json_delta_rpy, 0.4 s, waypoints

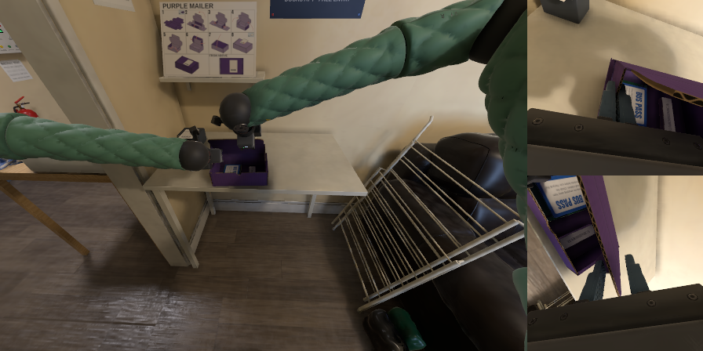R 720 80 202, 70 -5 -72, 72 5 69, 30. L 736 239 119, 84 6 -54, 9 -100 3, 2. Base. Camera 148 7 495, 78 4 -62, 5 -100 0

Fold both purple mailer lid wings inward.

{"right": {"rotation": {"roll": 0.0, "pitch": -0.1, "yaw": 0.0}, "grip": 0.00}, "left": {"position": {"x": 0.4, "y": 0.2, "z": -2.2}, "rotation": {"roll": 0.0, "pitch": 1.0, "yaw": 0.0}, "grip": 0.38}, "base": {"forward": 0.1, "left": 0.0, "turn_left": 0.0}}
